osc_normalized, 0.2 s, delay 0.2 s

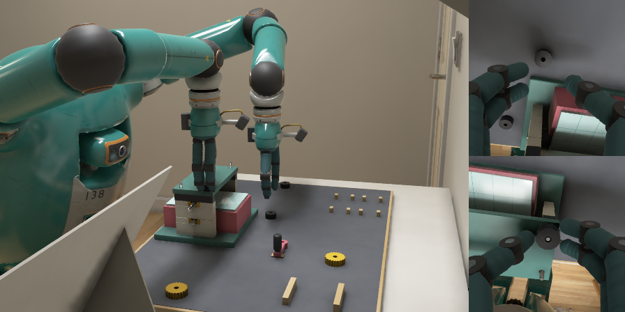R 396 -8 942, 0 0 -100, 32 -95 0, 25, tips 0 -21 146, 12 21 147, -12 21 147. L 458 150 886, 0 0 -100, 27 -96 0, 35, tips 0 27 146, 12 -26 147, -12 -26 147. Base. Camera 898 -932 1285, -42 87 -27, 90 43 -2

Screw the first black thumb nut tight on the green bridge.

[-0.007, -0.001, 0.005, -0.001, 0.000, 0.590, 0.60, 0.000, 0.000, 0.000, 0.000, 0.000, 0.000, 0.000, 0.000, 0.000, 0.000, 0.000, 0.000, 0.000, 0.000, 0.000, 0.44, 0.000, 0.000, 0.000, 0.000, 0.000, 0.000, 0.000, 0.000, 0.000, 0.000, 0.000, 0.000]
